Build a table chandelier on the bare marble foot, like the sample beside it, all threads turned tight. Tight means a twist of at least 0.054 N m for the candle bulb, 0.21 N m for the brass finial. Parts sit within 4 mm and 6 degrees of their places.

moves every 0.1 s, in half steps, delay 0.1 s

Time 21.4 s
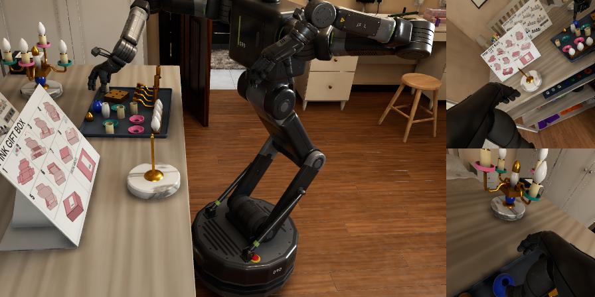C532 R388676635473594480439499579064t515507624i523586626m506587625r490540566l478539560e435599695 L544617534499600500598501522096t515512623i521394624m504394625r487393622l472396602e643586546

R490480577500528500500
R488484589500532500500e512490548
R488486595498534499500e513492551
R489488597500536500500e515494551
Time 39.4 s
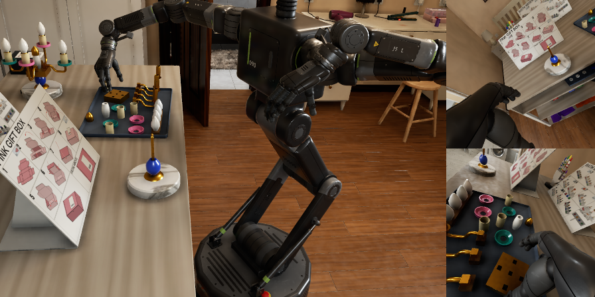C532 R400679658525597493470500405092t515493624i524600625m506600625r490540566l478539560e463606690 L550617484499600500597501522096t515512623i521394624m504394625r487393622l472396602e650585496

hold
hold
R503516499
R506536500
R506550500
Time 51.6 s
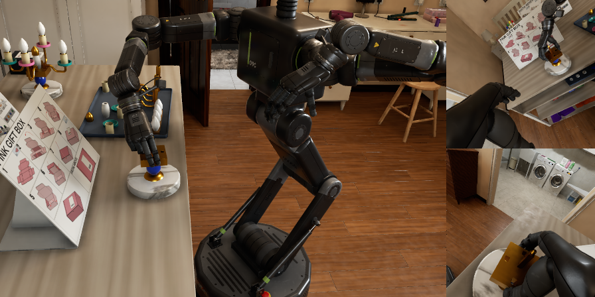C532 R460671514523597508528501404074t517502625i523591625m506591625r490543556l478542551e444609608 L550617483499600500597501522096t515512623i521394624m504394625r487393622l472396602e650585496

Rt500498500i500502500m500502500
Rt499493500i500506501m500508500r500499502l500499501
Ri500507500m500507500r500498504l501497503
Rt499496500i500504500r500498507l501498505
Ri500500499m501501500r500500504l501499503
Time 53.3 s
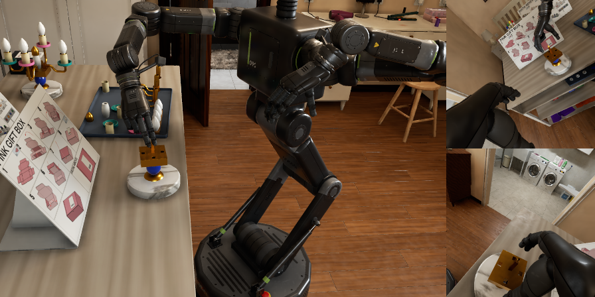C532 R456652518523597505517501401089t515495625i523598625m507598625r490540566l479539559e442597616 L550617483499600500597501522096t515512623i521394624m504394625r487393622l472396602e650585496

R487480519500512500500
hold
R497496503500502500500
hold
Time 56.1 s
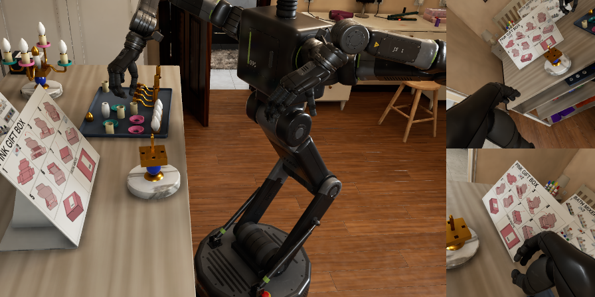C532 R433643561511599488423501437018t515531623i523564625m506564625r490540566l479539560e449579660 L550617483499600500597501522096t515512623i521394624m504394625r487393622l472396602e650585496

R477506558504540501500e513500532
R479506558504540501500e509512530
R479506558504540501500t500499500i500501500e506526532
R480510561504540501500
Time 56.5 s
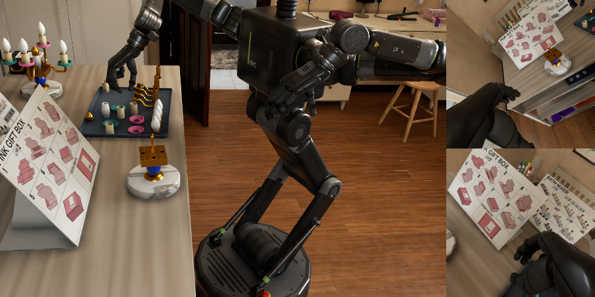C532 R429644573507599487408501461022t515528624i524565625m506565625r490540566l479539560e451581667 L551617483499600500597501522096t515512623i521394624m504394625r487393622l472396602e650585496

R482510561504540501500
R483508560504540501500
R483508558504540501500
R485510558504540499500
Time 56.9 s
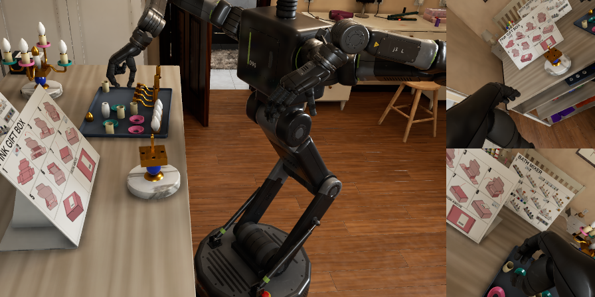C532 R425646585502599487401500487022t515528624i524565625m506565625r490540566l479539560e453584672 L550617484499600500597501522096t515512623i521394624m504394625r487393622l472396602e650585496

R486512561504542499500
R486512561504542499500
R486512561504540499500
R489512559504540499500
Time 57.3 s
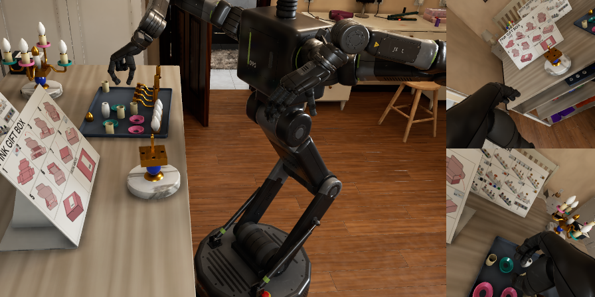C532 R423648597499599489401501516022t515528624i524565625m506565625r490540566l479539560e455587676 L550617484499600500597501522096t515512623i521394624m504394625r487393622l472396602e650585496

R488512561504540499500
R490512562504540499500
R490514562503540499500
R493514561503542499500
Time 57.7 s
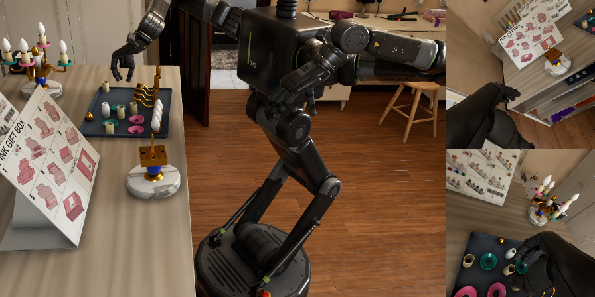C532 R421651610497600492409501542022t515528624i524565625m506565625r490540566l479539560e457590680 L550617484499600500597501522096t515512623i521394624m504394625r487393622l472396602e650585496

R493516561503542499500
R493516561504540499500
R495516561505540497500
R497516560503540497500
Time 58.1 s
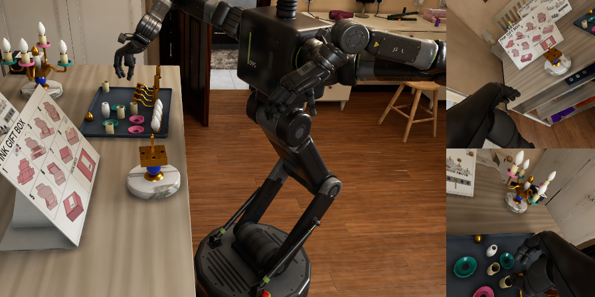C532 R420654622496600495425500566022t515528624i524565625m506565625r490540566l479539560e459593683 L550617484499600500597501522096t515512623i521394624m504394625r487393622l472396602e650585496

R498518563503542497500
R498518563503540497500
R498518563503540499500
R499520561503540499500
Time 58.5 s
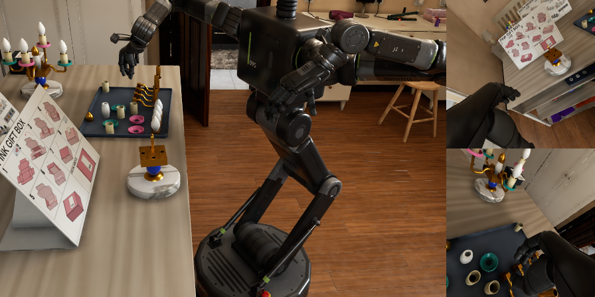C532 R420658635496600497446500584022t515528624i524565625m506565625r490540566l479539560e462596687 L550617484499600500597501522096t515512623i521394624m504394625r487393622l472396602e650585496

R502522564503542497500
R502522564501540496500
R502524564501540496500
R505526563501540496500
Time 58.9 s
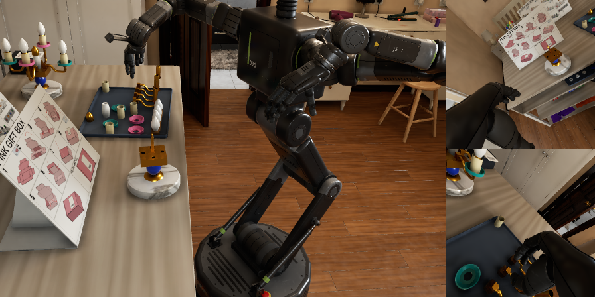C532 R421662648498600499472501596022t515528624i524565625m506565625r490540566l479539560e465600692 L550617484499600500597501522096t515512623i521394624m504394625r487393622l472396602e650585496

R507530563503540497500
R505536561501540498500
R505540554501536498500
R505540542501526498500
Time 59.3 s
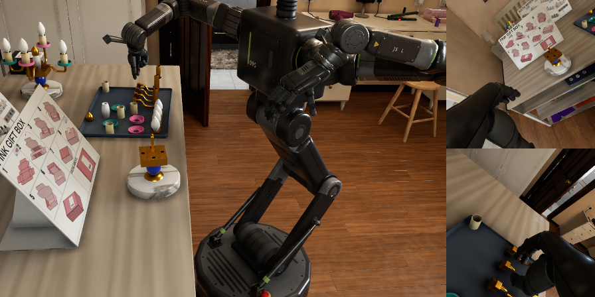C532 R422669661500600499499501600022t515528624i524565625m506565625r490540566l479539560e469603695 L550617484499600500597501522096t515512623i521394624m504394625r487393622l472396602e650585496

R504536527501516498500
R500522513500508500500
hold
R499500497
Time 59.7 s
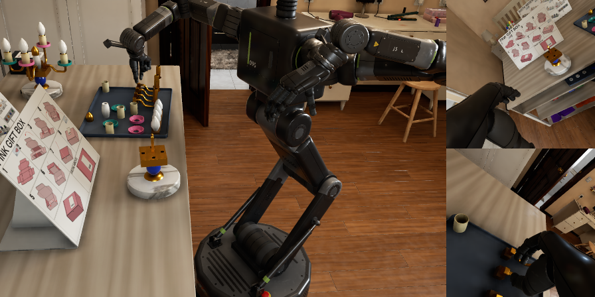C532 R423675665500600500506500600022t515528624i524565625m506565625r490540566l479539560e469604695 L550617484499600500597501522096t515512623i521394624m504394625r487393622l472396602e650585496

hold
hold
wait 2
R499498496
hold
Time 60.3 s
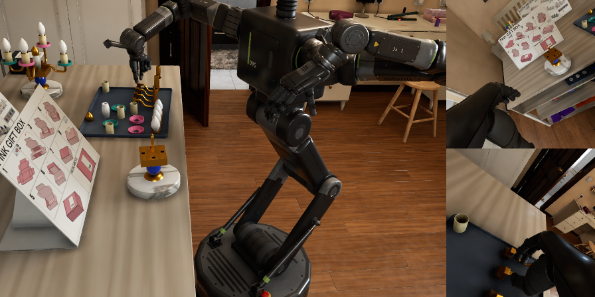C532 R423675664500600500506500600022t515528624i524565625m506565625r490540566l479539560e469603695 L550617484499600500597501522096t515512623i521394624m504394625r487393622l472396602e650585496

hold
R499500497
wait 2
R498516499
R498534499502500501500
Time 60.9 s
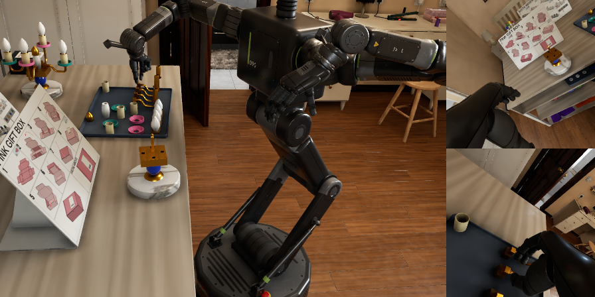C532 R423675664500600500506500600022t515528624i524565625m506565625r490540566l479539560e469603695 L550617484499600500597501522096t515512623i521394624m504394625r487393622l472396602e650585496

R498548499
R499550497
R501542498
R500528500
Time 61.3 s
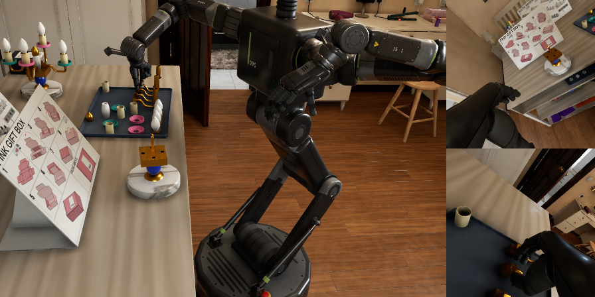C532 R423684664500600501506499600022t515528624i524565625m506565625r490540566l479539560e466604692 L550617484499600500597501522096t515512623i521394624m504394625r487393622l472396602e650585496

R500514500
hold
R499500497
hold
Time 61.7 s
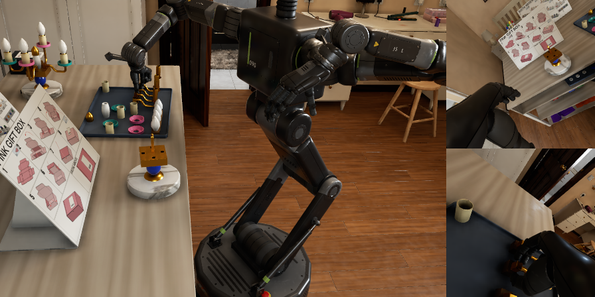C532 R423687664500600500506500600022t515528624i524565625m506565625r490540566l479539560e465604692 L550617484499600500597501522096t515512623i521394624m504394625r487393622l472396602e650585496

hold
Rt500505500i500495500m500496500
hold
Rt500505500i500495500m500496500
Rt500504500i500495500m500496500
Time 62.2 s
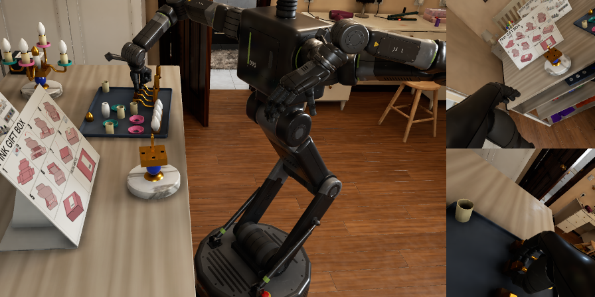C532 R423687664500600500506500600014t515532624i524561625m506562625r490540566l479539560e465604692 L550617484499600500597501522096t515512623i521394624m504394625r487393622l472396602e650585496

Rt500505500i500495500m500496500
Rt500501500i500494500m500496500
Rt500500499i499499499m500496500
Rt500500499i499499499m500495500
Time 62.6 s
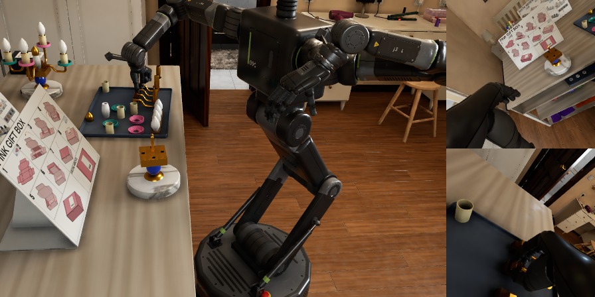C532 R423687664500600500506500600011t515532625i524558626m506557625r490540566l479539560e465604692 L550617484499600500597501522096t515512623i521394624m504394625r487393622l472396602e650585496

Rt500504499i499496499m501500500
Rt501512497i499492498m500498498r500500499l500500499
Rt502520494i498489497m500494496r500500497l501500497
Rt502523492i497487495m499491495
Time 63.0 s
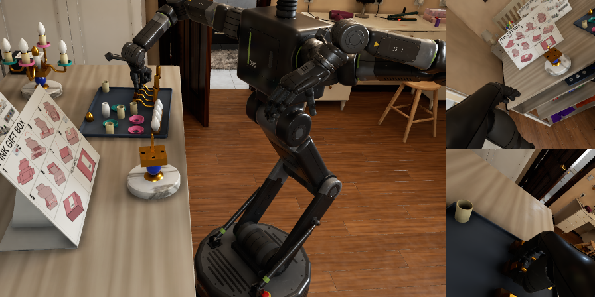C532 R423687664500600500506500600008t515534624i524558626m506557625r490540565l479539559e465604692 L550617484499600500597501522096t515512623i521394624m504394625r487393622l472396602e650585496

Rr500500497l501501497
Ri497486495m499491495r500500497l501501497
R499496497499498496500t503521492
R499484497501498490500r500500497l500500498
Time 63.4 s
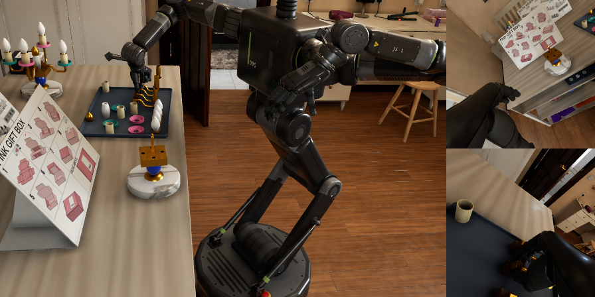C532 R423687664500600500506500600007t514535624i523557626m506556625r490540561l479540555e465604692 L550617484499600500597501522096t515512623i521394624m504394625r487393622l472396602e650585496

R496476499502500488500
R498470499r500501497l500500498
R499470497
R499468497
